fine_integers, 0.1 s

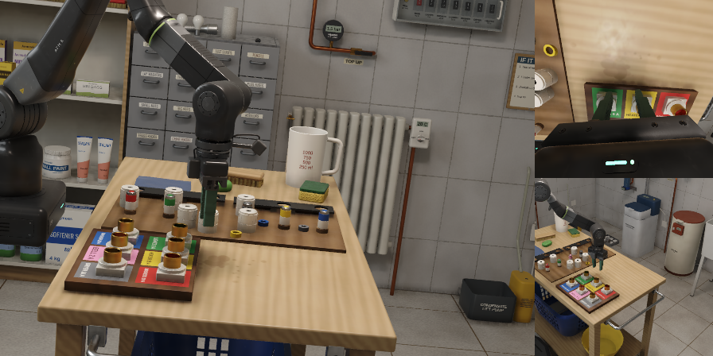R 509 -313 947, 0 -1 -100, 15 -99 1, 40. Base. Camera 502 -1957 1447, 7 97 -24, 99 -4 10
50926,-31297,94737,31249,2302,31,3994,0,0,0

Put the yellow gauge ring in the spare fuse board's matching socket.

52995,-26156,94689,31260,2970,-7,3994,-5,1,0
